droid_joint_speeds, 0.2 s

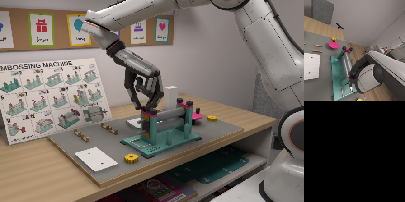R joints -21 27 81 -68 134 102, 543 98 157, -1 -2 -100, -64 -77 2, 13, tips 21 50 176, 34 84 178, 8 84 177, -14 61 80, -31 59 72. Torso joints 476. Base. Camera -160 634 415, 75 -61 -27, -63 -78 2

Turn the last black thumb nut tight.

[0.09, 0.11, -0.16, 0.00, 0.27, 0.13, 1.00, 0.000, 0.000, 0.000, 0.000, 0.000, 0.000, 0.000, 0.000, 0.000, 0.000, 0.000, 0.000, 0.000, 0.000, 0.000, 0.000, 0.000, 0.000, 0.00]
